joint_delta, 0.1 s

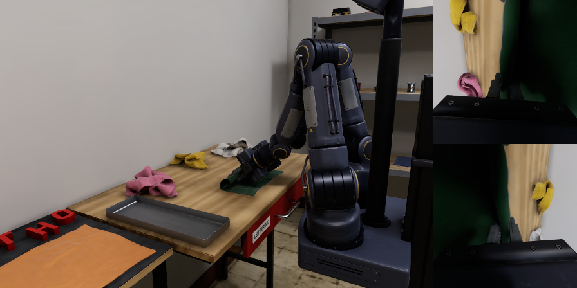R joints -53 27 -22 137 -122 37 54, 433 -80 822, 79 0 -62, 62 0 79, 14. L joints -68 34 -33 134 -118 31 58, 433 49 822, 78 0 -62, -62 0 -78, 14. Torso joints 358. Base. Camera -106 1013 1219, 52 -82 -24, -85 -53 -3

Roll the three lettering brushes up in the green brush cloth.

R502505505502490514515498 L508505509504474516529498 B500500500
